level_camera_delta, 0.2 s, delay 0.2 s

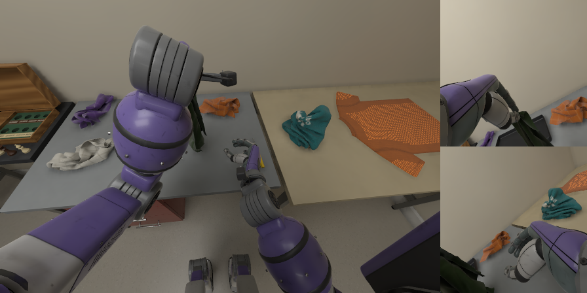R 40 407 283, -61 42 66, 73 0 68, 25, tips 15 27 124, 23 67 125, 7 67 125, -10 40 66. L -87 215 359, -10 88 46, 20 47 -86, 0, tips 15 -41 123, 18 -53 124, 7 -45 63, -10 -43 56. Base. Head -5 55. Camera 1342, 0 82 57, 100 0 0

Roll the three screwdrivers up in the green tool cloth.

R500500500500500500501t500500500i500500500m500500500r499500500 L500500500t503477489i503521489m500500500r500500500
